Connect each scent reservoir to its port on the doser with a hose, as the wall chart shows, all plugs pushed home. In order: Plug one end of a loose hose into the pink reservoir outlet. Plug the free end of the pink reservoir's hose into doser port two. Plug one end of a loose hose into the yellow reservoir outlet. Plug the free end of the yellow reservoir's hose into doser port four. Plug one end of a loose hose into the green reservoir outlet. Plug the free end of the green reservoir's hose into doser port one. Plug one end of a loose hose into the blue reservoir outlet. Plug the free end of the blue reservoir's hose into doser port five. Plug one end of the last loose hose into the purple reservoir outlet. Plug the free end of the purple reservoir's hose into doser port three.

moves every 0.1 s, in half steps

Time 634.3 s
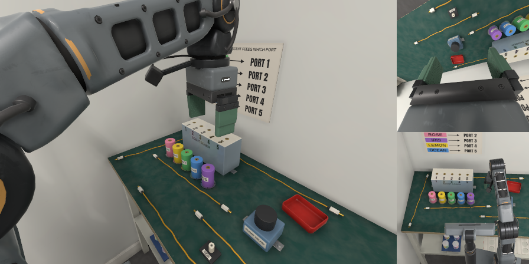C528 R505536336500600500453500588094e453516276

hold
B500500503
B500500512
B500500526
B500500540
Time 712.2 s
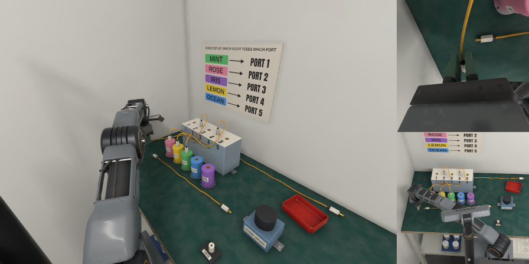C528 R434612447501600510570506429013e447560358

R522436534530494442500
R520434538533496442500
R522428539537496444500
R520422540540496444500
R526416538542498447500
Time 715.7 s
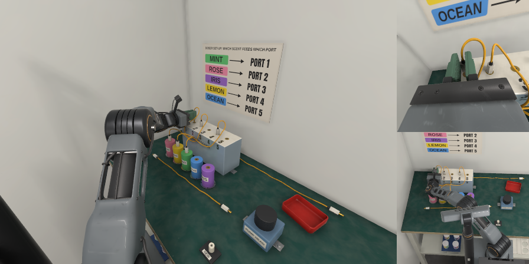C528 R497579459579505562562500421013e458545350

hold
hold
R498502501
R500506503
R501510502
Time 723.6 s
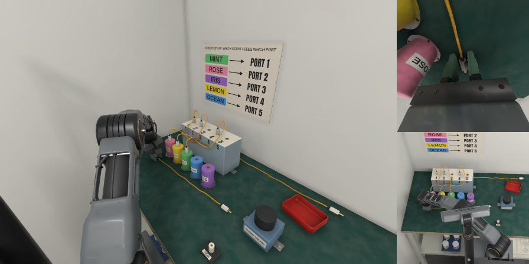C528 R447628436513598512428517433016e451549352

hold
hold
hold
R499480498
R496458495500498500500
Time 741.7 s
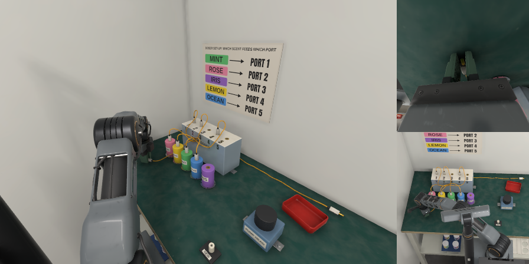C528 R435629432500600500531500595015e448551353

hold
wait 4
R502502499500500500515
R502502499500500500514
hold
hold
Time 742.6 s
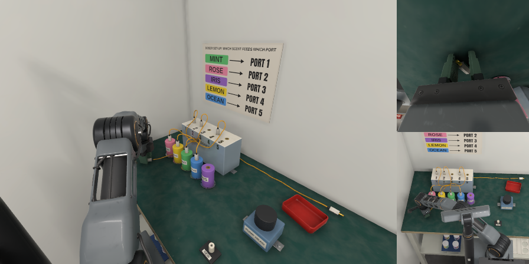C528 R435629431500600500531500595029e448551353

hold
hold
hold
hold
R501482502500500500504
R501464502500496500500
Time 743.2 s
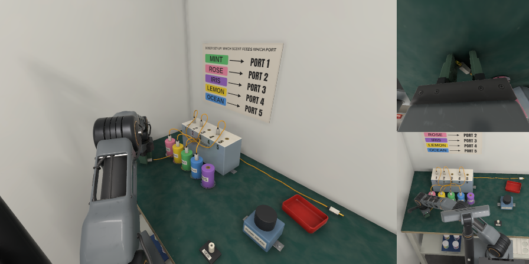C528 R435628432500600500531500595029e448551353

R501446502500478500500
R503446500501456502500
R504458499503432500500
R507474497503416500500
R507484497503408500500
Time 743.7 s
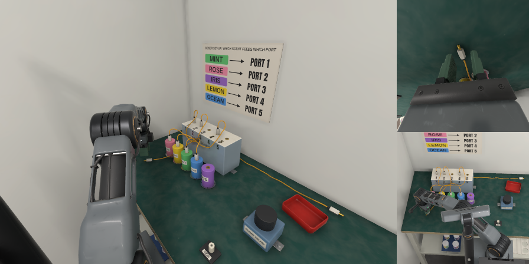C528 R436617432499600502486498599032e449546350

R509488498504406502500
R507492497506406501500
R507492497506406498500
R506494498506406498500
R507494497506406498500
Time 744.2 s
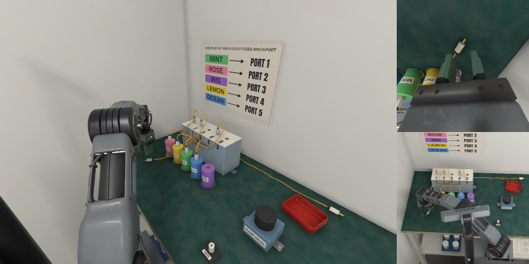C528 R438615431497600505416495555032e451543348

R510486497506406498500
R512478496506406498500
R515472493503406497500
R516472492503406497500
R515474490504406499500
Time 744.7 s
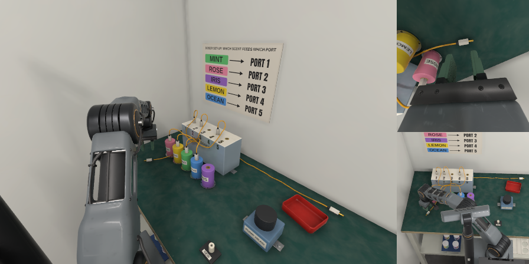C528 R441610430495600506402496482032e453540345

R515480490504408499500
R512488493504418499500
R511498494504430499500
R507508497504450499500
R505514496503468500500
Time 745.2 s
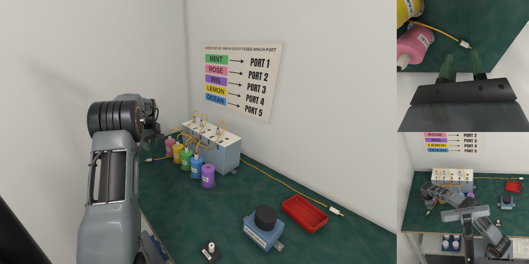C528 R444607428492600506441500419032e455537343

R503512497
R502506499500496500500
hold
hold
hold
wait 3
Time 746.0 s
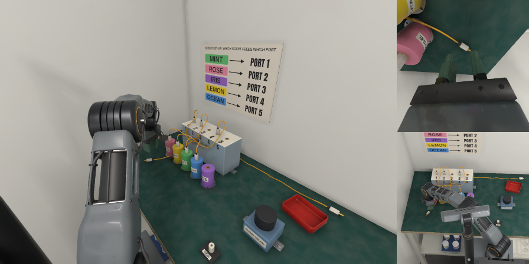C528 R444609427491599505447500415032e455538343

R497508503500492500514
R497518505500484500500
R494530508500476500500
R494536508500472500500
R494540505500474500500
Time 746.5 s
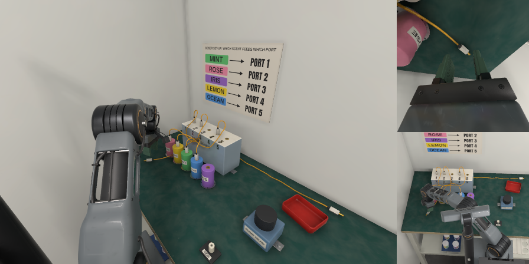C528 R443615429491600504463500407046e455541346

R495542504500480500500
R495542504501486502500
R497542503501490502500
R500538500500494500500
R500534500
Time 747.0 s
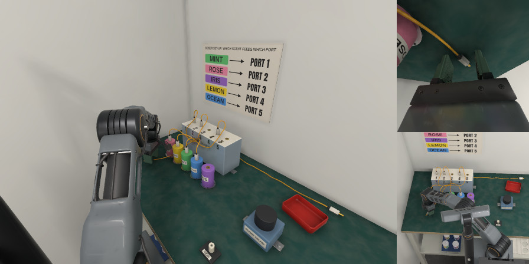C528 R442626430490599503473500404046e454545350

R500526500500498500500
R500516500
R502508499
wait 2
R500502500500500500460
R500500500500500500460
R500500500500500500460
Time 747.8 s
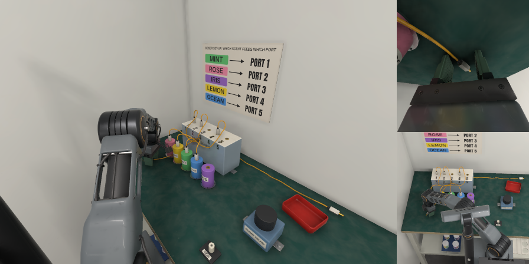C528 R442629430490599503473500404046e454546351

hold
hold
R500500500500502500461
hold
R502500499500500500500
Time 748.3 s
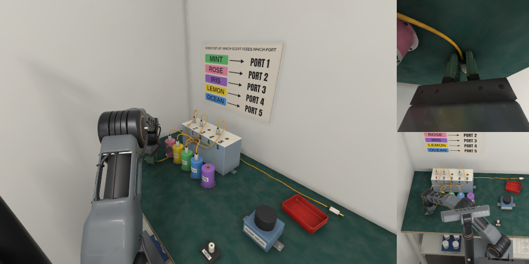C528 R442629430490599503473500404015e454546351

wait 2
R500500500
hold
R500490500
R498470501
R503444503500498497500
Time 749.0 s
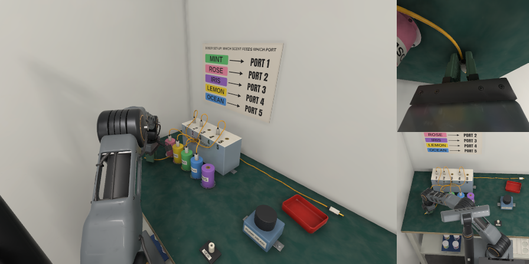C528 R442625430490599503473500404015e454545350

R507420505504496492500
R516402510511490478500
R525390518521482462500
R534384526528478449500
R540382530533476442500
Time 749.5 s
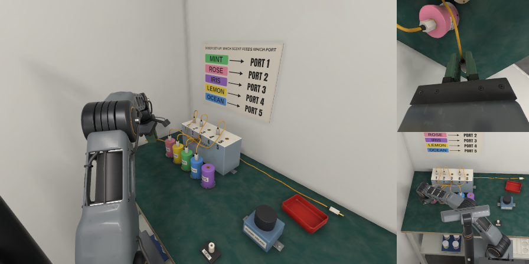C528 R447601433513598516486518403015e452537343

R544382529534476441500
R547382526536478443500
R556386521536478440500
R565392514535478438500
R584410499528478439500
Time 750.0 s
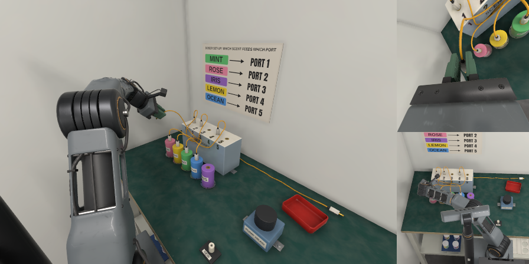C528 R463569439555565552527545415015e451529332

R603438481519482441500
R614466466510486446500
R617486457501490450500
R615498448495492453500
R613502442493496454500
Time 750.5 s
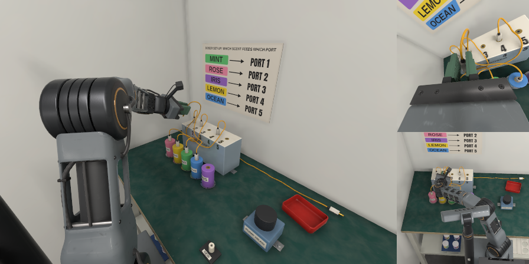C528 R492562428572533562554529421015e458521318

R610506442491498454500
R608514443489498452500
R599528453489498458500
R578542472492498471500
R553548493496498483500
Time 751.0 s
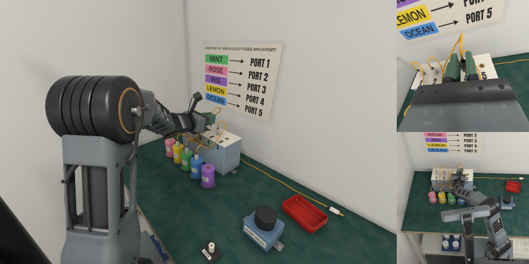C528 R517569417578512561561502421015e464520314

R534542503498500491500
R518528503
hold
R501502502
hold
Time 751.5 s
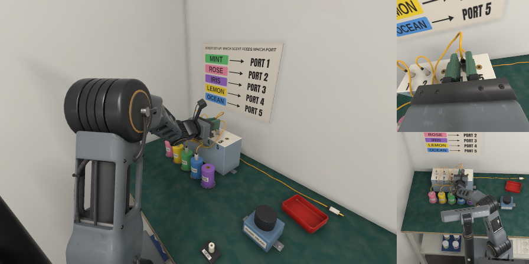C528 R520574418578511561561500421015e466522319

hold
hold
R515502496
R531506493
R544510490
R545514492
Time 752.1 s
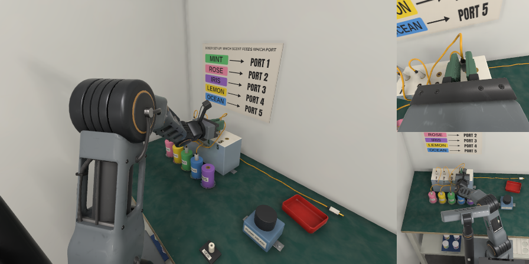C528 R525575417578511561561500421015e468522319

R538520492
R528522493
R515520496
R506516498
hold
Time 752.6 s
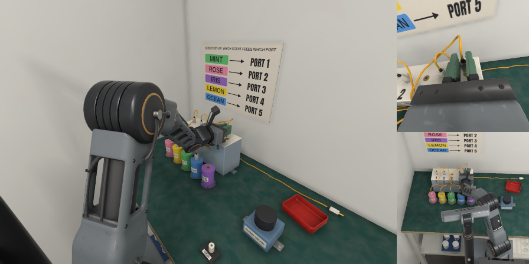C528 R531580416578511561561500421015e471523322

R500502500
hold
R500500500
hold
R500504500
R500508500
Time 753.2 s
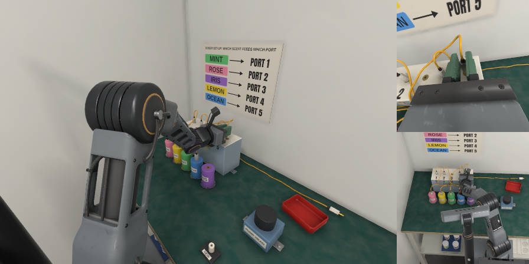C528 R531581416578511561561500421015e471523322

R500510500
R500508500
R500508500
R500510500
hold
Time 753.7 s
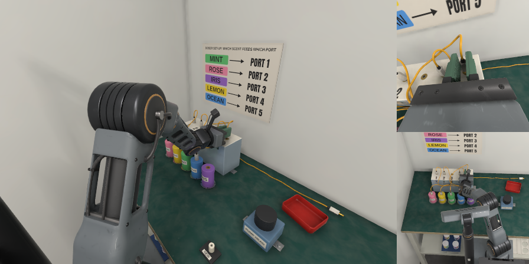C528 R531582416579509561561501421015e471524323

hold
R501504502
R501498502
R504498502
R505498503
R504502502
